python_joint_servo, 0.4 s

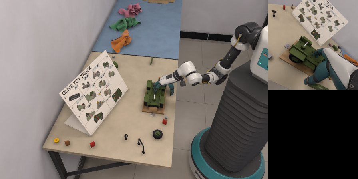R joints 7 11 118 -18 -93 42, 429 -348 847, 4 -4 -100, 70 -71 6, 87, tips 15 -4 125, 24 98 125, 7 98 123, -10 40 66, -22 39 60. Torso joints 310. Base. Camera 1165 390 1877, -41 -59 -70, -82 58 -1
arm.servo_j([0.121, 0.191, 2.067, -0.309, -1.621, 0.734])
arm.gripper.move(0.087)
arm.move_thumb(0.015, -0.004, 0.125)
arm.move_index(0.024, 0.098, 0.125)
arm.move_middle(0.007, 0.098, 0.123)
arm.move_ring(-0.010, 0.040, 0.066)
arm.move_little(-0.022, 0.039, 0.060)
torso.move(0.310)
base.move(0.000, 0.000, 0.000)

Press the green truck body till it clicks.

arm.servo_j([0.146, 0.217, 2.062, -0.249, -1.685, 0.738])
arm.gripper.move(0.086)
arm.move_index(0.023, 0.097, 0.126)
arm.move_middle(0.006, 0.096, 0.127)
arm.move_ring(-0.010, 0.040, 0.065)
arm.move_little(-0.021, 0.039, 0.060)
base.move(0.000, 0.000, -0.001)
